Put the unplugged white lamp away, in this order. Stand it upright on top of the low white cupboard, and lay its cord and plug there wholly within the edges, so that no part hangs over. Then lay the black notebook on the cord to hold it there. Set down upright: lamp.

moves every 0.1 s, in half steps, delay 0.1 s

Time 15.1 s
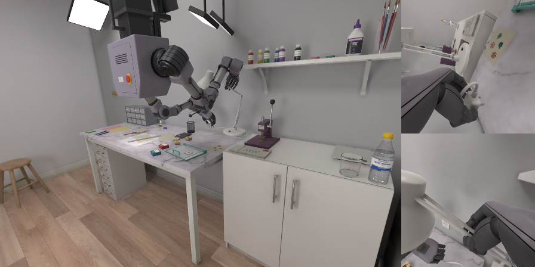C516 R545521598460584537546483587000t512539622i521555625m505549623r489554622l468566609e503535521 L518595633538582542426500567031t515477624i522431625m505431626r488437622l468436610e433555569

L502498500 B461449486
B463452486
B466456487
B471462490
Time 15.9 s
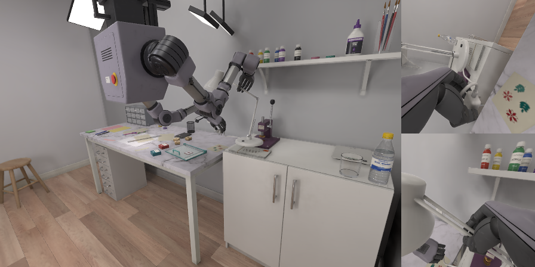C516 R555521551462584539551483584000t513539622i521555626m505549623r489554622l468566609e509535478 L530595587540582540430500571031t515477624i522431625m505431626r488437622l468436610e441555530

B508491491
B516480482
R510488498498500496500 B524467472
B530458464
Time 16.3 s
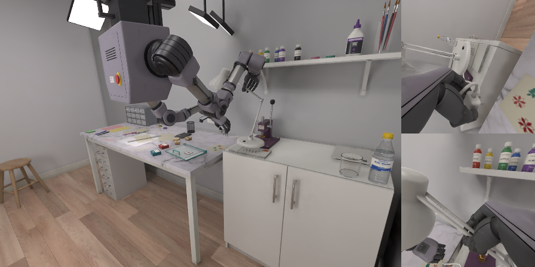C516 R569521544464584541555483582000t513539622i521555625m505549623r489555623l468565609e519535472 L545595581542582538433500575031t515478624i522431625m505431626r488437622l468436610e454555527

B534453459
Lt501483496i499510498m500507498r500502500l500502500 B535450457
B534450458
B532454461
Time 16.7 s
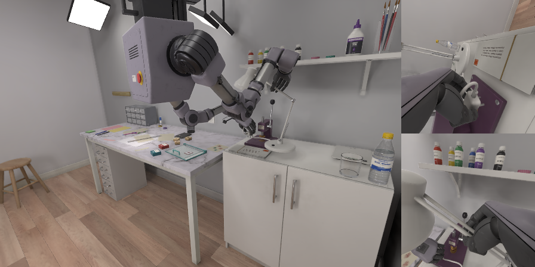C516 R605520518471584545565483574000t512539622i521554625m505549623r489555622l468566609e546535454 L586595558547582532443500582031t514477624i522431626m505431626r488439622l469438610e488555517

B529460465
B523469472
B515480482
B507490492
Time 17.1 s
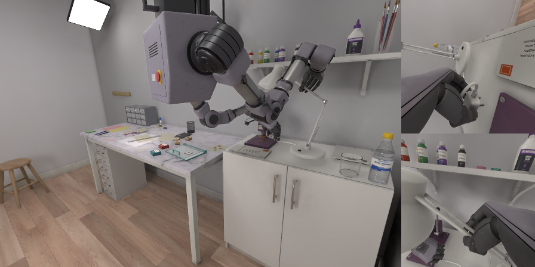C516 R627520498474584548571483568000t512539622i521554625m505549623r489555622l468566609e562535439 L612595540549582528451500587031t514477624i522431626m505431626r488439622l469438610e511555507

hold
R498490502
hold
hold
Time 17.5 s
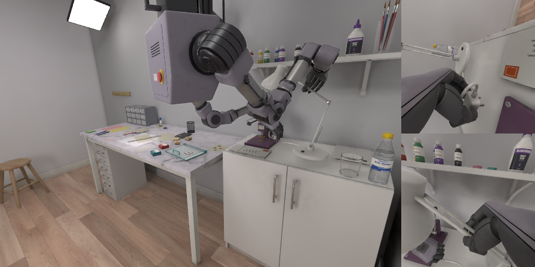C516 R627521498474584548571483568000t512539622i521554625m505549623r489555623l468565609e562535439 L611595540549582528451500587031t514477624i522431626m505431626r488439622l469438610e511555507

hold
hold
hold
hold
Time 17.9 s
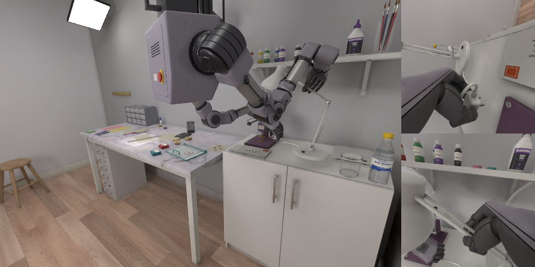C516 R627521497474584548571483568000t512539622i521554625m505549623r489555622l468566609e563535439 L612595539549582528451500587031t514477624i522431626m505431626r488439622l469438610e511555507

hold
hold
hold
hold
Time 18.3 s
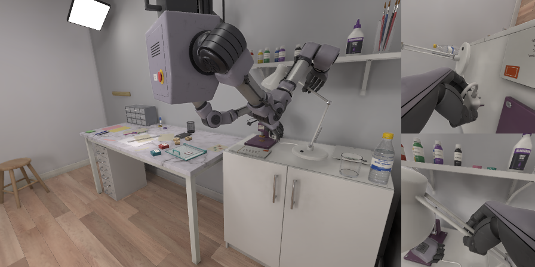C516 R627521498474584548571483568000t512539622i521554625m505549623r489555622l468566609e563535439 L612595540549582528451500587031t514477624i522431626m505431626r488439622l469438610e511555507

hold
hold
hold
hold
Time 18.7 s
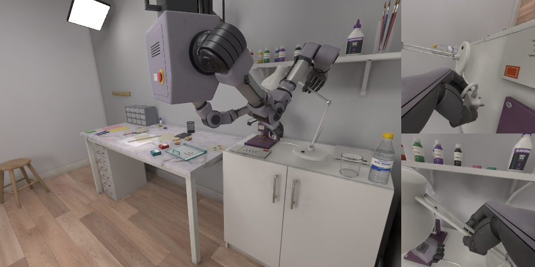C516 R627521498474584548571483568000t512539622i521554625m505549623r489555622l468566609e563535439 L612595540549582528451500587031t514477624i522431626m505431626r488439622l469438610e511555507

hold
hold
hold
hold
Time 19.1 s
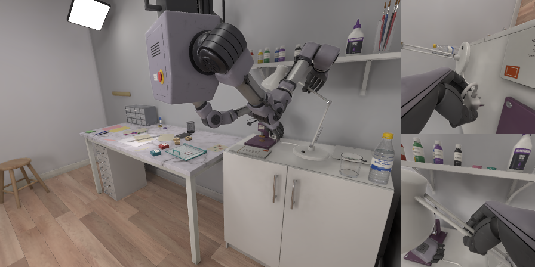C516 R627521498474584548571483568000t512539622i521554625m505549623r489555622l468566609e563535439 L612595539549582528451500587031t514477624i522431626m505431626r488439622l469438610e511555507

hold
hold
hold
hold
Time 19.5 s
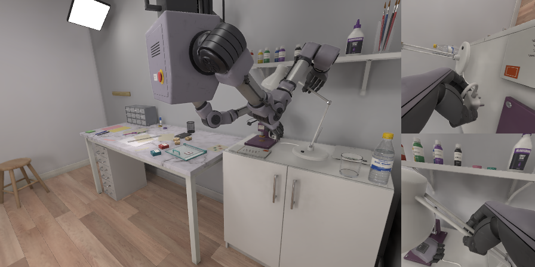C516 R627521498474584548571483568000t512539622i521554625m505549623r489555622l468566609e563535439 L612595540549582528451500587031t514477624i522431626m505431626r488439622l469438610e511555507

hold
hold
R508492502498500498500 L508500502
R514494503 L512504504500498500500
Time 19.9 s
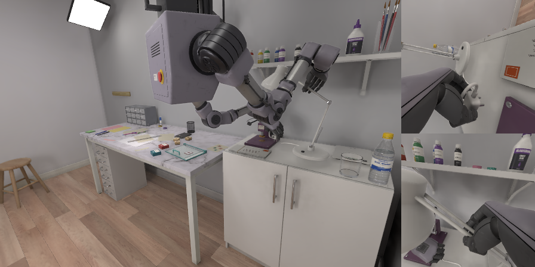C516 R627521498475584547571483568000t512539622i521554625m505549623r489555622l468566609e563535439 L612595540549582528451500587031t514477624i522431626m505431626r488439622l469438610e511554507

R518500505496500498500 L516508505
R520504505496500496500 L516510507500498500500
R520512507 L516514507500498500500
R520516505496502496500 L518516507
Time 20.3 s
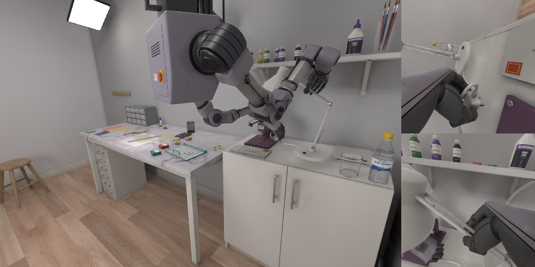C516 R631524499475585546571483569000t512539622i521554625m505549623r489555622l468565609e564534438 L615598541549583528450500586031t514477624i522431626m505431626r488439622l469438610e514553508

R518520505 L516518505500498500500
R516520505 L514516505
R510520502498500498500 L510514504500498500500
R506514500 L506510502
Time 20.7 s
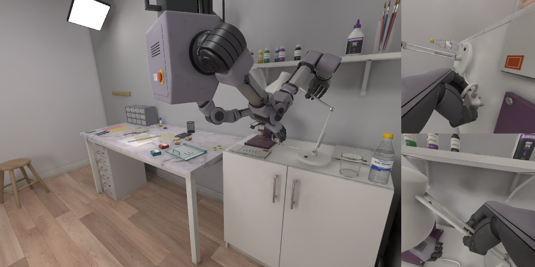C516 R633531500476586546571483568000t512539622i521554625m505549623r489555623l468565609e563536437 L617602542548583529449500586031t514477624i522431626m505431626r488439622l469438610e516550509

R504508500 L502506500
R504504498
R504504496 L504500502
R504504496
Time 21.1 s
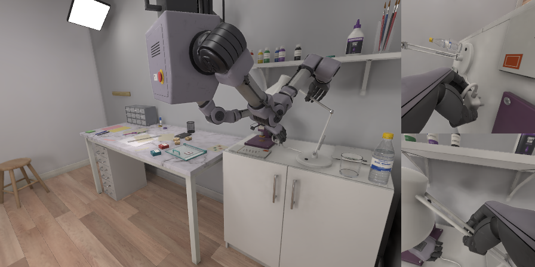C516 R633534501477586546571482568000t513539622i521554625m505549623r489555622l468565609e562537437 L618603542548583529448500586031t514477624i522431626m505431626r488439622l469438610e516550509

R504502498 L502500502
R504502498
hold
hold
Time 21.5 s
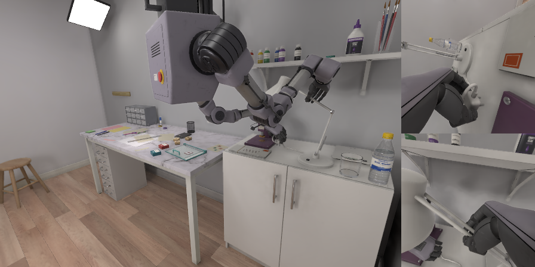C516 R634534501477586546571482568000t513539622i521554625m505549623r489554622l468565609e562537437 L618603542548583529448500586031t514477624i522431626m505431626r488439622l469438610e517550509

hold
L500498500
hold
L500498500
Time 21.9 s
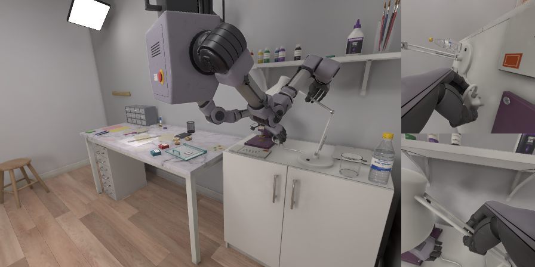C516 R634534501478586546571482568000t513539622i521554625m505549623r489554622l468566609e562537437 L617603542548583529448500586031t514477624i522431626m505431626r488439622l469438610e516550509

hold
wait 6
R502490498498500498500
hold
hold
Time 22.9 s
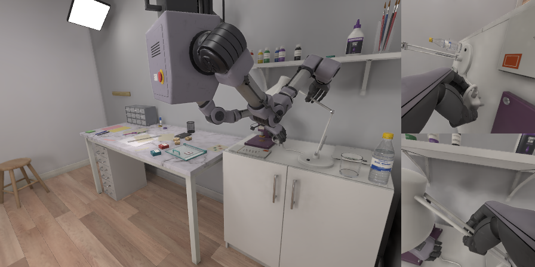C516 R634534500478586546570482569000t512539622i521554625m505549623r489555622l468566609e562537437 L617603542548583529448500586031t514477624i522431626m505431626r488439622l469438610e516551509

hold
hold
R504488498
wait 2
R502490500
R504488498
R504488498
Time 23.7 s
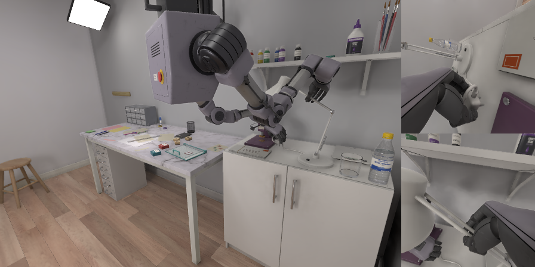C516 R633534500478586546570482569000t512539622i521554625m505549623r489555622l468566609e562537437 L617603542548583529448500586031t514477624i522431626m505431626r488439622l469438610e516551509

hold
hold
R502500502500500500500t506529486i498480491r500494498
Rt502514495i499490497m500498499r500497499l500499500
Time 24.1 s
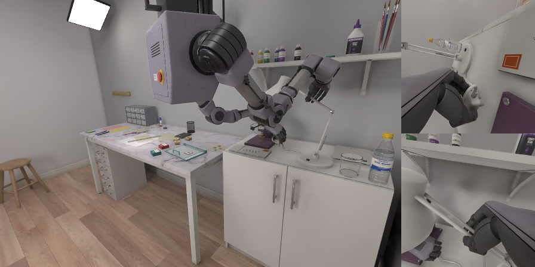C516 R634534500478586546570482569000t512539622i521554625m505549623r489555622l468566609e562537437 L617603542548583529448500586031t514477624i522431626m505431626r488439622l469438610e516551509

Rt499500500i500499500m500501500r500501500l500501500
Rt500499500i500500499
Ri500500499m500501500r500501500l500501500
Rt500501499m500501500r500501500l500502500
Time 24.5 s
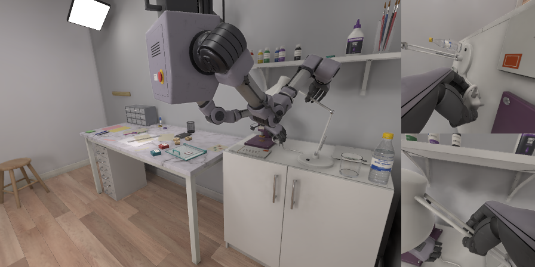C516 R634534501478586546570481569003t512536623i521556626m505550623r488556623l468566609e562537437 L617603542548583529448500586031t514477624i522431626m505431626r488439622l469438610e516551509

Rt500500499i500501500m500502500r500502500l499503500
Rt500495500i501506500m500508500r500504499l499506500
Rt502488501i501513499m500517501r499511499l498508500
Rt503482502i501514500m500517502r499513499l498510500
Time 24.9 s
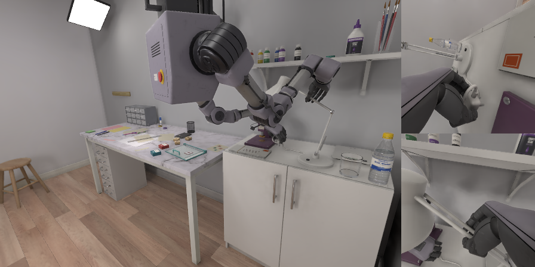C516 R634534501478586546570481569010t512533622i522560625m505555623r488559622l467571609e562537437 L617603542548583529448500586031t514477624i522431626m505431626r488439622l469438610e516551509

Rt502485502i501512500m500516502l498510500
Rt501488501i501510500m500512501r499511500l498508500
Rt500490500i501510500m500512500r499512500l498508500
Rt500489500i501510500m500511500r499513500l498508500
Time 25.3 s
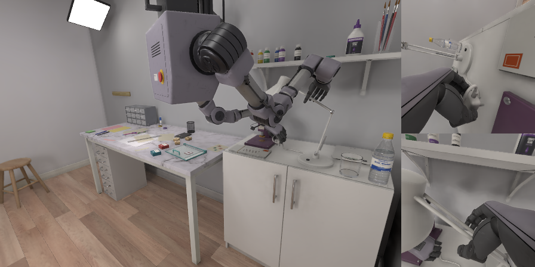C516 R634534500478586546570482569045t515515624i523576625m505575625r487574622l464583609e562537437 L617603542548583529448500586031t514477624i522431626m505431626r488439622l469438610e516551509

Ri501508500m500508500r499509500
Rt500496500l500501500
Rt501500500m500502500l500501500
Rt501502500
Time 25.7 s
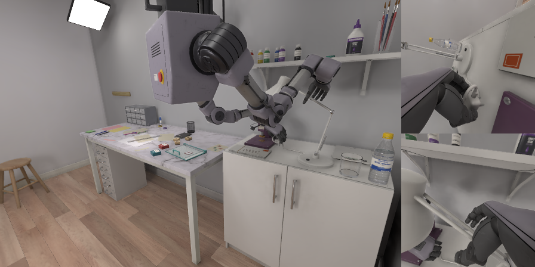C516 R634534500478586546570482569063t515508624i524585625m505585625r486585622l463590609e562537437 L617603542548583529448500586031t514477624i522431626m505431626r488439622l469438610e516551509

Rl500500501
R500500498t500501500l500498501
R502502496500502502500
R504494492l500498500
R506482488l500499500
R509470484l500499500
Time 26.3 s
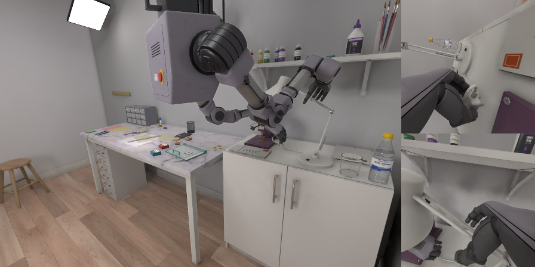C516 R634533499477586546571482568062t515508624i524585625m505585625r486585622l464587609e563537436 L617603542548583529448500586031t514477624i522431626m505431626r488439622l469438610e516551509

R511464482l500499500
R509466482
R507468484
R506476488
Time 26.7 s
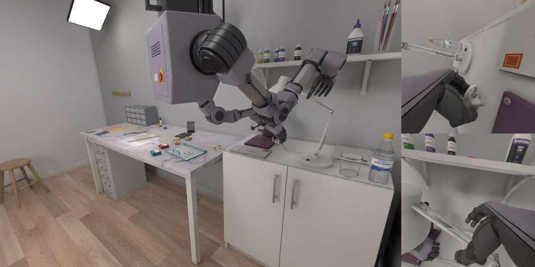C516 R636526495477586546571482568062t515508624i524585625m505585625r486585622l464586609e568534434 L618603542548583529448500586031t514477624i522431626m505431626r488439622l469438610e516551509

R504484492
R502492496
hold
hold
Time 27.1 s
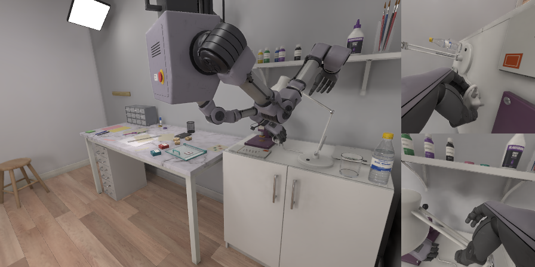C516 R637523494477586546571482568062t515508624i524585625m505585625r486585622l464586609e569533434 L617603542548583529448500586031t514477624i522431626m505431626r488439622l469438610e516551509

hold
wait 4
L500502500504500496500
L500504498506500492500
L500508496509500486500
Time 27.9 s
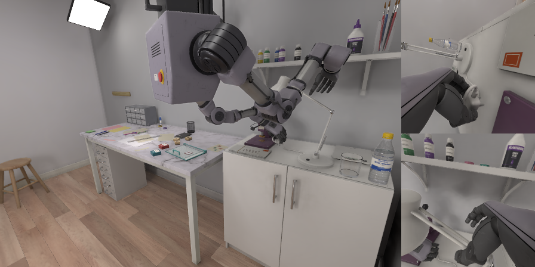C516 R637523494477586546571482568062t515508624i524585625m505585625r486585622l464586609e569533434 L618603542551581531448500586031t514477624i522431626m505431626r488439622l469438610e515552508

L502510496513500479500
L502514496513500477500
L502516496513500477500
L502516498511500482500
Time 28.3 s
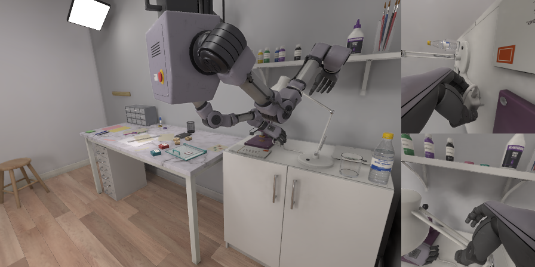C516 R637523494477586546571482568062t515508624i524585625m505585625r486585622l464586609e569533434 L619606541562568538448500586031t514477624i522431626m505431626r488439622l469438610e510556505

L500514498508500488500
L500510500
L500506500
L500502500
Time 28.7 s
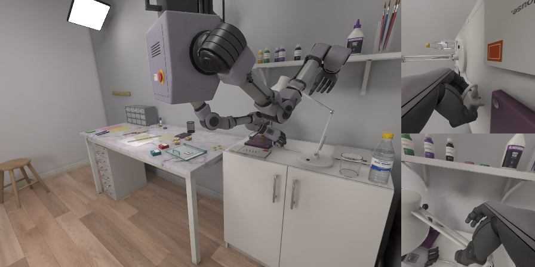C516 R637523494477586546571482568062t515508624i524585625m505585625r486585622l464586609e569533434 L619608541566564540448500586031t514477624i522431626m505431626r488439622l469438610e508557504

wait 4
L500502498
hold
hold
hold
Lt502485497i499508498m500506498r500498500l500498500
Lt501496499i500499499m500498499r499490501l498490501
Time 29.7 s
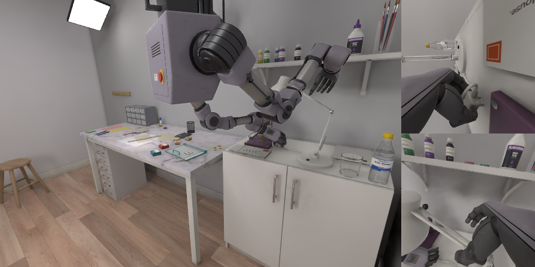C516 R637523494477586546571482568062t515508624i524585625m505585625r486585622l464586609e569533434 L619608541566564540448500586031t514477624i522431626m505431626r488439622l469438610e508557504

Lt501508500i501489500m500490500r499486501l497488501
Lt501512500i501487500m500487500r498483500l497484500
Lt500513500i501488500m500488500r499486499l498488499
Lt500507500i501495500m500494500l498491499
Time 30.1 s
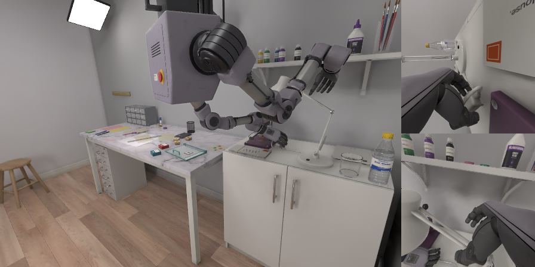C516 R637523494477586546571482568062t515508624i524585625m505585625r486585622l464586609e569533434 L619608540566564540448500586054t515487624i524419626m505419626r486420622l465421610e508557504

Lt500502500
Lr500499500
Lm500501500
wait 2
R498498500 L494496498
R496496496500498498500 L490490494
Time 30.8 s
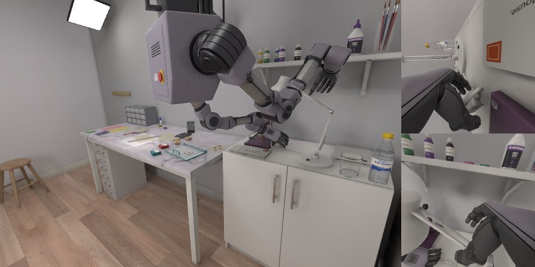C516 R637523494477586546571482568062t515508624i524585625m505585625r486585622l464586609e569533434 L619608541566564540448500586057t515490624i524417626m505417626r486417622l464417610e508557504

R492490492502498496500 L482482489
R488486490502498494500 L477472485
R486482489502498494500 L469468481
R483480487504496494500 L465462481
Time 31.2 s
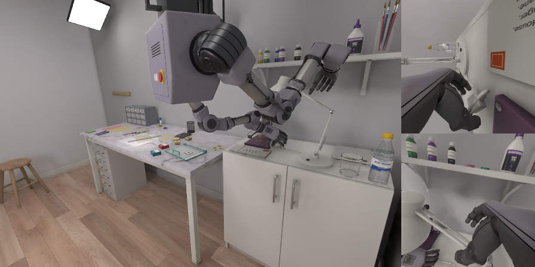C516 R635520492480586546570479569062t515508624i524585625m505585625r486585622l464586609e568534433 L614603538566564540448500586057t515490624i524417626m505417626r486417622l464417610e502561499

R481478483504496492500 L459464486498500502500
R477474481504496490500 L454470496496500504500
R473468479506494488500 L444480512490498506500
R469462473505492486500 L433488529486496509500
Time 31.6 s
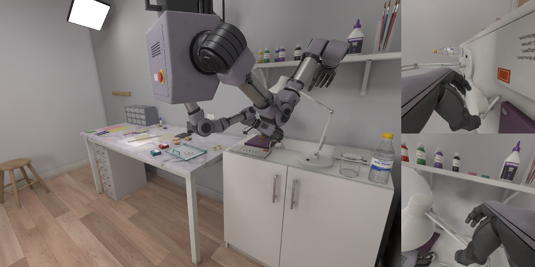C516 R631515488484586549566472570062t515508624i524585625m505585625r486585622l464586609e567537432 L605596536565566539448501586057t515490624i524417626m505417626r486417622l464417610e494564497

R465456469505492484500 L424496543482496513500
R461452467507492482500 L418504553481496517500
R459450466507492480500 L414506561479494517500
R459452466507492482500 L414508561479494517500
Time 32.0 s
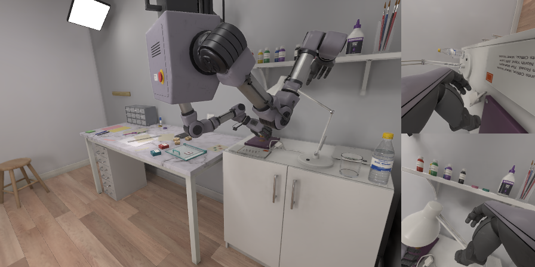C516 R623505482493585552557460572062t515508624i524585625m505585625r486585622l464586609e566539430 L587596545556577531445506583057t515490624i524417626m505417626r486417622l464417610e480566511

R465458469505492484500 L424506553481494515500
R471462473505494486500 L434504547482496513500
R479472483504496490500 L453506532488498510500
R486484489502496494500 L471504521492498506500
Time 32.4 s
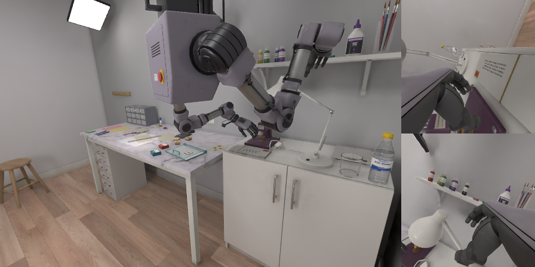C516 R616496475501583556549451572062t515508624i524585625m505585625r486585622l464586609e568540427 L571597556547586522441512580057t515490624i524417626m505417626r486417622l464417610e468562525

R494492492 L486502511
R498498498
hold
hold
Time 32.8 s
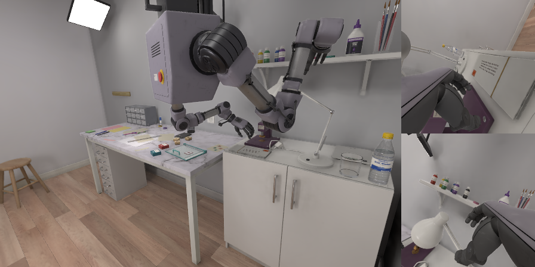C516 R615495474502583556547450573062t515508624i524585625m505585625r486585622l464586609e568540426 L568598557545587520440513579057t515490624i524417626m505417626r486417622l464417610e466561527

hold
B500501500
B498508503
B495521509
B492535516
B489547522
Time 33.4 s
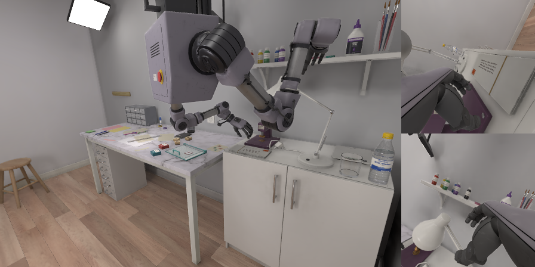C516 R611495481501583556545450574062t515508624i524585625m505585625r486585622l464586609e563540434 L563598563545587521439513578057t515490624i524417626m505417626r486417622l464417610e458561533

B487554524
B486557525
B487553524
B489546521
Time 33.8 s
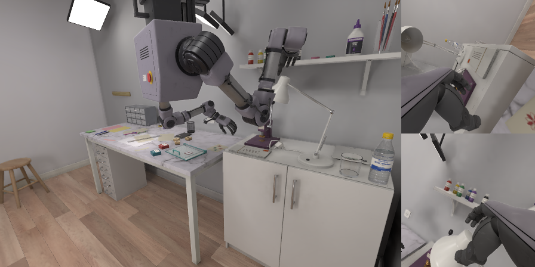C516 R591495509497583556540450577062t515508624i524585625m505585625r486585622l464586609e548540459 L538598588543587524433513573057t515490624i524417626m505417626r486417622l464417610e436561550

B492536516
B495522510
B498509504
B502509504
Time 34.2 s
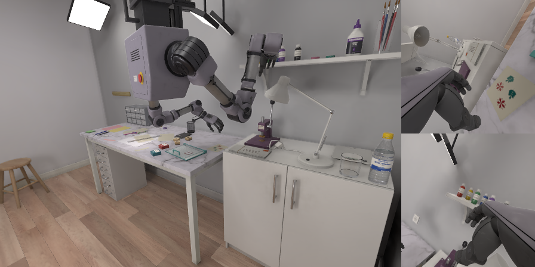C516 R579495525494583556537450578062t515508624i524585625m505585625r486585622l464586609e540540470 L522598602542587526430513571057t515490624i524417626m505417626r486417622l464417610e425561557

B506521508
B510536514
B512548518
B514555520
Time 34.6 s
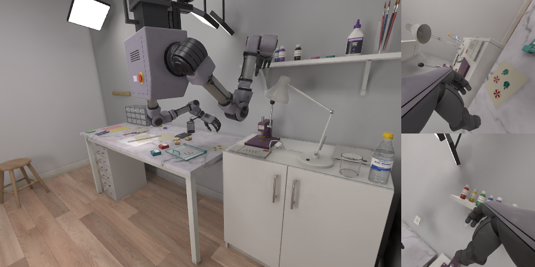C516 R575495539493583556534450579062t515508624i524585625m505585625r486585622l464586609e535540487 L515598614541587527428513568057t515490624i524417626m505417626r486417622l464417610e417561570

B514558521
B514557521
B513552520
B511542516
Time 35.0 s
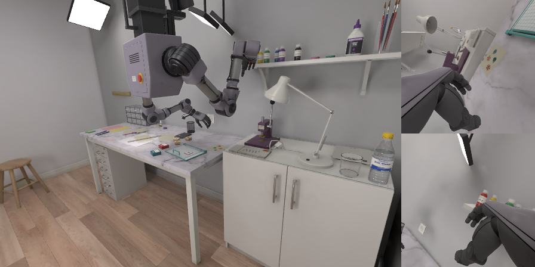C516 R561495571489583555529450581062t515508624i524585625m505585625r486585622l464586609e526540516 L497598641539587530424513564057t515490624i524417626m505417626r486417622l464417610e402561591

B507530511
B504516506
hold
hold
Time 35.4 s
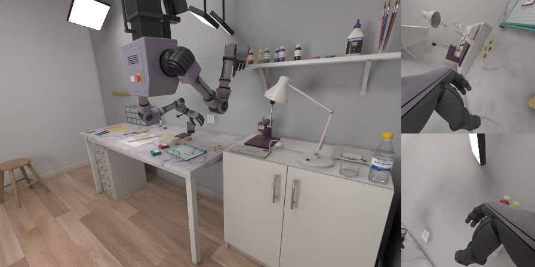C516 R554495585487583555527450582062t515508624i524585625m505585625r486585622l464586609e522540526 L488598654539587531422513561057t515490624i524417626m505417626r486417622l464417610e397561598

hold
hold
hold
hold
